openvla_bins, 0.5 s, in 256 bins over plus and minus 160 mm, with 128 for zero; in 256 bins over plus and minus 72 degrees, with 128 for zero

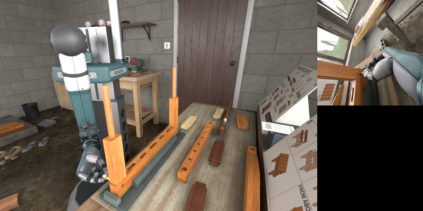R -171 217 475, 86 17 -49, -45 70 -55, 2, tips 15 34 124, 16 58 125, 7 44 63. Base. Camera 1199, -2 -94 -34

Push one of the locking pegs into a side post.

135 129 125 133 129 126 0 128 128 128 128 128 128 128 129 127 128 128 128
